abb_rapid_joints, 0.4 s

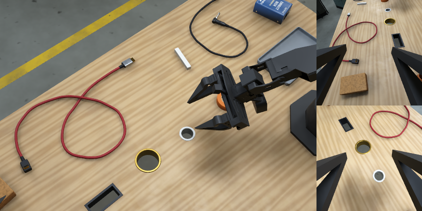R joints 64 -19 137 -2 12 178, 230 -129 963, 35 69 -64, 91 -41 5, 66. L joints -7 -14 134 65 75 50, 331 325 988, 14 -87 -48, -98 -4 -22, 66. Camera -108 248 1798, 42 -32 -85, -59 -80 2
T_ROB_R: MoveAbsJ [63.7,-19.1,136.5,-1.5,12.2,177.6], vmax, fine, tool0;
T_ROB_R: g_MoveTo 66.0;
T_ROB_L: MoveAbsJ [-7.4,-14.2,133.7,65.3,75.1,49.9], vmax, fine, tool0;
T_ROB_L: g_MoveTo 66.0;

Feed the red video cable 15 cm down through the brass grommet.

T_ROB_R: MoveAbsJ [62.8,-17.5,135.6,2.3,12.2,172.3], vmax, fine, tool0;
T_ROB_R: g_MoveTo 56.4;
